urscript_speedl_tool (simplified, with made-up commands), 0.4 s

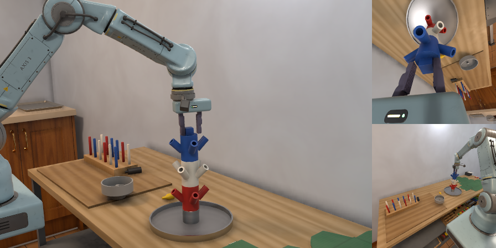R -10 239 1106, 2 100 -1, -96 2 -27, 37. Base. Camera 521, 0 20 98, 100 3 0

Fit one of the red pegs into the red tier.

speedl(in_tool([-0.015, 0.009, -0.075, 0.01, -0.01, -0.02]), a=5)
rq_move(125)
set_base([0.000, 0.000, 0.000])
